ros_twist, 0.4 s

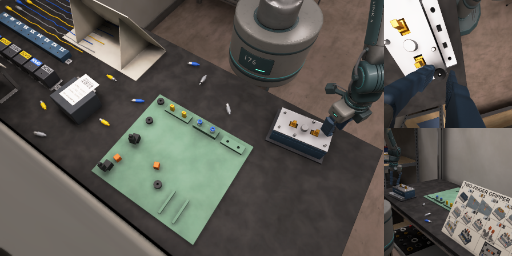R 372 353 94, -11 8 -99, -84 52 14, 30. Base. Camera 948 195 810, -41 -27 -87, -53 85 -1

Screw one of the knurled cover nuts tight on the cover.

twist: {linear: {x: -0.003, y: -0.033, z: 0.000}, angular: {x: 0.01, y: -0.01, z: 2.08}}
gripper: {position: 0.030}
cmd_vel: {linear: {x: 0.000, y: 0.000}, angular: {z: 0.000}}
